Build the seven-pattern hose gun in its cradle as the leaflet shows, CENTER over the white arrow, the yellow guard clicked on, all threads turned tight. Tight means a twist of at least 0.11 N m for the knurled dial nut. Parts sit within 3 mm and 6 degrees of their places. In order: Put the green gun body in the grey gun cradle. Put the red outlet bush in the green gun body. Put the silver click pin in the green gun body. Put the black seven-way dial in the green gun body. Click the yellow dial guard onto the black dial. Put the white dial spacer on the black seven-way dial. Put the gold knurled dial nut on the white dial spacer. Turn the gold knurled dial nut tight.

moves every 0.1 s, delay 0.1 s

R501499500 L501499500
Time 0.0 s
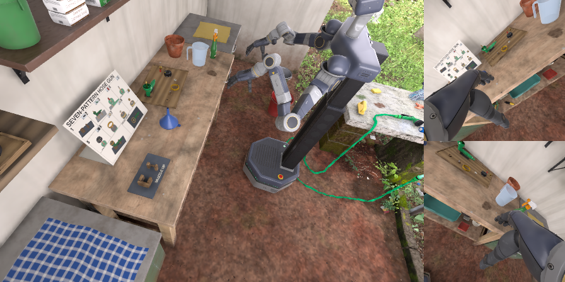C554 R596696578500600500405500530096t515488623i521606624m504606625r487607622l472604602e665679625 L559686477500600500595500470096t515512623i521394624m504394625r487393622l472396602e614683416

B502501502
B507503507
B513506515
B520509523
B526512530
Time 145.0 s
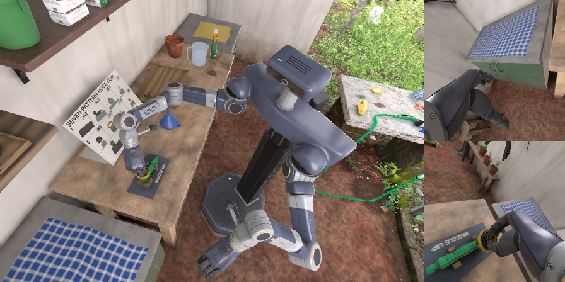C554 R446715356500600501527501404013t514530624i524557626m507559625r490542556l478540551e474676443 L525706274500600500585500553096t515512623i521394624m504394625r487393622l472396602e608704276

R500499501499544500500e507485525
R500500501499542500500
R500500502500541500500
R500500502500540500500
R500500502500541501500
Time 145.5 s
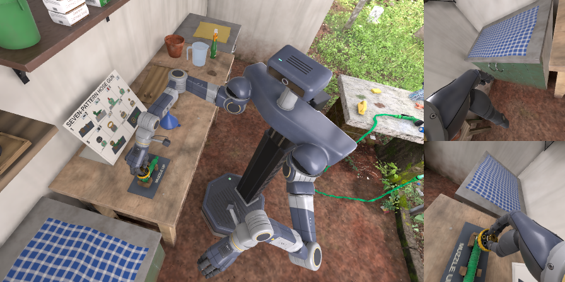C554 R445715356501600500448501415013t514530624i524557626m506559625r490543556l478541550e476667456 L525707273500600500585500553096t515512623i521394624m504394625r487393622l472396602e608704276

R501500502500542500500t503512497
R500500502500544500500
R500501502500547500500e492488462
R500501502500549500500
R501500502501550500500
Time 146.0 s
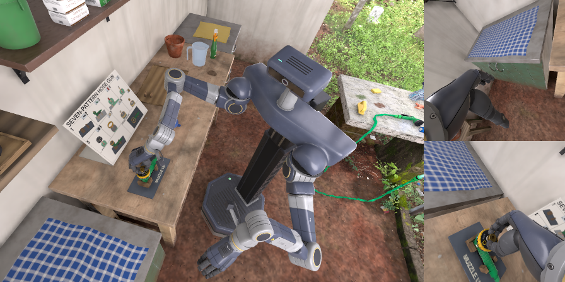C554 R445715357500600499402500482012t516530624i524557626m506558625r490543556l478541550e474658444 L525707273500600500585500553096t515512623i521394624m504394625r487393622l472396602e608704276

R501500502501550500500e497499449
R501500502500549500500
R502500503500540500500t500507498i499496498m500497499
R502500502501520500500t500501500i500499500m500499500
Rt500499500i500501500m500502500
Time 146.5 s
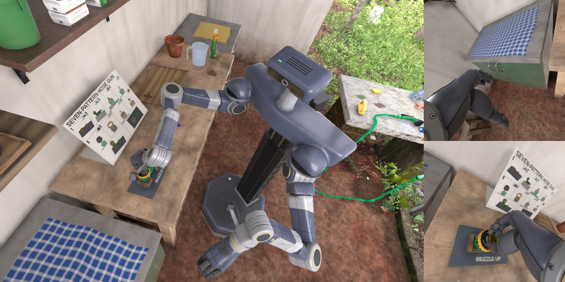C554 R445715357500600500420500561013t516529624i524557626m506558625r490543556l478541550e474660420 L525707273500600500585500553096t515512623i521394624m504394625r487393622l472396602e608704276

R501500502500500500500t500498500i500503500m500503500
R501500502t500497500i500504500m500504500
Rt500494500i500510500m500508500r500499502l500499501
Rt499492499i499512499m500509500r500498504l501498505
Rt499496500i499509500r501496505l501499504
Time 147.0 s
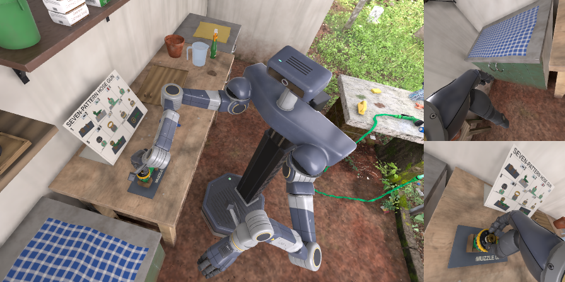C554 R445715357500600500421500562030t516522624i524568625m506567625r490542558l478540552e474660418 L525707273500600500585500553096t515512623i521394624m504394625r487393622l472396602e608704276

Rt499500500i500504500m500504500r500499506
Rr500500504l500499504
R500499501500491500500r500501503l500499504
R500499501500471500500r500500502l500500504e499492525
R500499501500456500500r500500502l501500502
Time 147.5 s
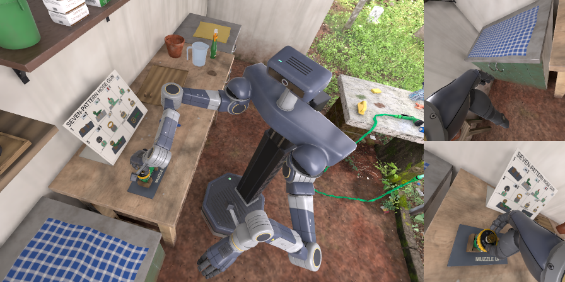C554 R445715357500600500414500552035t515522624i524572626m506571625r490541564l478539558e474660419 L525707273500600500585500553096t515512623i521394624m504394625r487393622l472396602e608704276

R501499502500451500500e501497546
R501499501499451499500
R501500500499451499500e506506546
R501500500499452500500
R501499500499454501500e508510534
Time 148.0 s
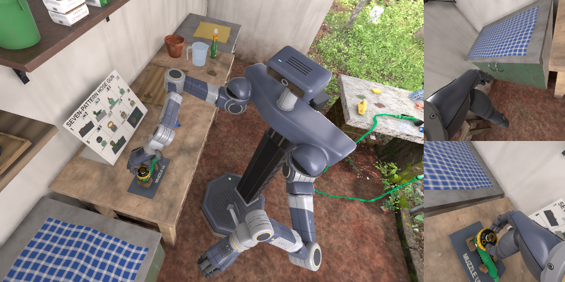C554 R445716357501600501407501463035t515522624i524572626m506571625r490541566l479539560e474659443 L525707274500600500585500553096t515512623i521394624m504394625r487393622l472396602e608704276

R501499500499456500500e507508525
R500499501499459500500
R500499500499460500500
R501499500499460500500
R501499501499459500500
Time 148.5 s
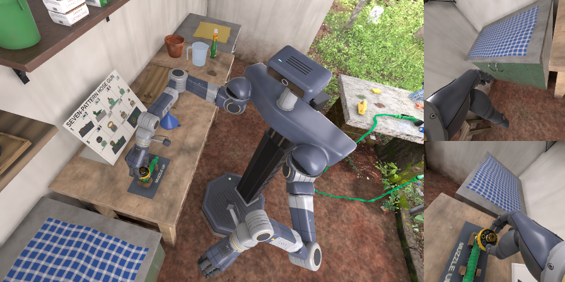C554 R445715356500600500463500407035t515522624i524572626m506571625r490541566l479539560e476666456 L525706274500600500585500553096t515512623i521394624m504394625r487393622l472396602e608704276

R502500501500458500500e494517481
R502500500500455500500
R502499500500452500500
R502500501500450500500 L501500500
R501500501500450501500e492487443
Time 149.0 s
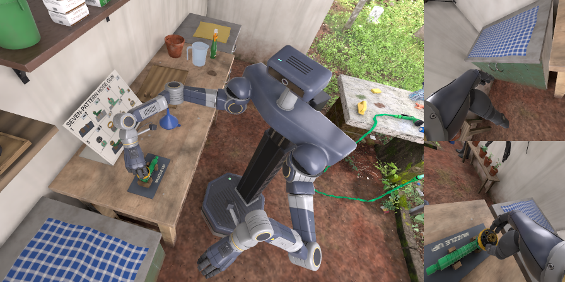C554 R446715356501600500546500411034t515522624i524572626m506571625r490541566l479539560e474676443 L525707274500600500585500553096t515512623i521394624m504394625r487393622l472396602e608704276

R501500501500451501500
R501498501500457501500
R502498501501475501500
R502499502
hold
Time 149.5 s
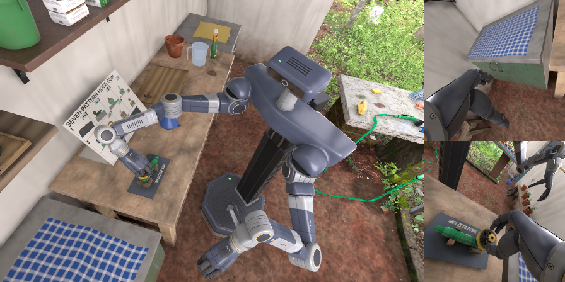C554 R446715356500600499592499461034t515522624i524572626m506571625r490541566l479539560e474670416 L525707273500600500585500553096t515512623i521394624m504394625r487393622l472396602e608704276

Rt500505500i499494500m500496500
hold
R501499501500500500500t500505500i500494500m500496500
Rt500504500i500494500m500496500
Rt500504500i500494500m500496500
